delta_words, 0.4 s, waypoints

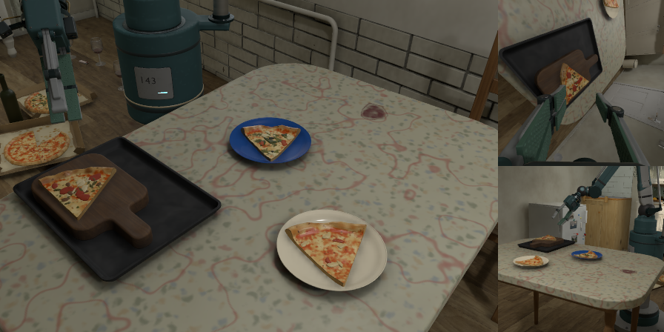R -374 469 816, 21 72 -66, 21 -69 -69, 68. Camera 652, 0 60 80, 100 0 0

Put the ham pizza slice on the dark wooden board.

R left 3 up 34 away 12 tipnear 1 open 40
